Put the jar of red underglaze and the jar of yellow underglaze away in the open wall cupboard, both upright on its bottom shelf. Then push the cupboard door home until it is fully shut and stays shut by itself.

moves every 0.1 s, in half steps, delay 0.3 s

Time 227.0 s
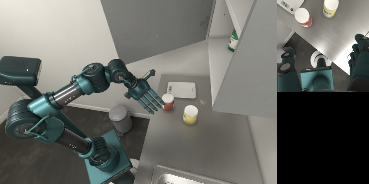C547 R492636365541590515542495409126t500424645i535574647m512574647r488574647l465574647

hold
R509508500501500497500t500502501i500499500m500499500r500499500l500499500
R522522502505502493500t500505502i500498501m500498501r500498501l500498501
R540542503508502486500t500502500i500499500m500499500r500499500l500499500
R557558503510502481500t500506502i500498501m500498501r500498501l500498501
R568568504513504477500t500499498i500500499m500500499r500500499l500500499
R571572505513504474500t500501499i500499500m500499500r500499500l500499500
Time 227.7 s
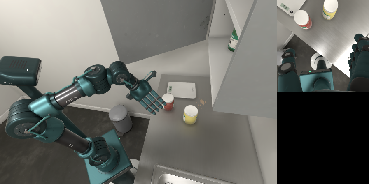C547 R496640365545587517541496409126t500427646i535572647m512572647r488572647l465572647

R573576504513506474500t500506502i500498501m500498501r500498501l500498501
R574578505512504473500t500499499i500499500m500499500r500499500l500499500
R575576505512506473500t500502499i500497499m500497499r500497499l500497499
R573574504512504473500
